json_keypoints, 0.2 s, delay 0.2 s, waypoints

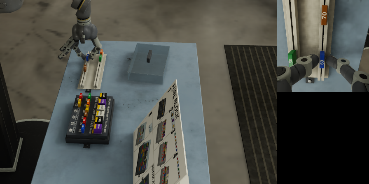R 395 32 895, 0 0 -100, -100 9 0, 13, tips 0 -20 175, 30 119 162, 0 16 178, -30 122 159. Camera 574 -1607 2027, 3 77 -64, 100 -4 0
{"arm": {"points": [394.8, 32.7, 1015.0, 410.9, 30.7, 894.9, 378.3, 33.7, 895.0], "thumb": [0.0, -19.9, 175.4], "index": [30.3, 118.8, 162.1], "middle": [0.0, 16.1, 178.1], "ring": [-30.3, 122.0, 159.4]}}

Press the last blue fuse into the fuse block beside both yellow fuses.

{"arm": {"points": [394.4, 31.4, 1015.3, 404.7, 31.0, 895.3, 384.7, 32.8, 895.2], "thumb": [0.0, -14.8, 176.4], "index": [30.3, 124.4, 156.4], "middle": [0.0, 7.9, 177.2], "ring": [-30.3, 125.1, 156.8]}}
